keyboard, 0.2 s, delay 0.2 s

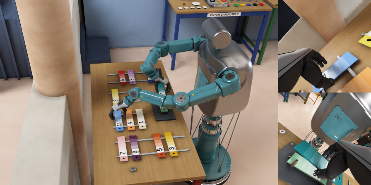R 180 1204 1582, 0 100 0, 100 0 4, 40, tips 15 19 124, 22 74 125, 4 74 125. L -99 1292 1417, 0 100 0, 99 0 15, 50, tips 15 -14 124, 21 -79 125, 4 -79 125. Base. Camera 1333, 2 61 79, 100 -2 0

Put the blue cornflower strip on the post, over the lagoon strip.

R> f3 s1 q1 x14 L> x1
